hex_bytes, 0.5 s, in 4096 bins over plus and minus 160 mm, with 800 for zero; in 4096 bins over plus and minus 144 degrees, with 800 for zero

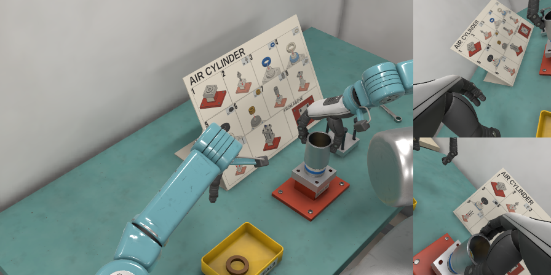R 257 844 951, 0 100 0, -82 0 57, 51, tips 15 12 124, 24 78 126, 7 77 125. L 5 833 806, 0 100 0, 26 0 -97, 57, tips 15 -10 124, 21 -83 126, 4 -83 125. Base. Camera 1005, 0 66 75, 100 0 0

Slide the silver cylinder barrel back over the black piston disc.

80180089D8008008009FF800800800800800800800800800800800800800800800650800800800800800800800800800800800800
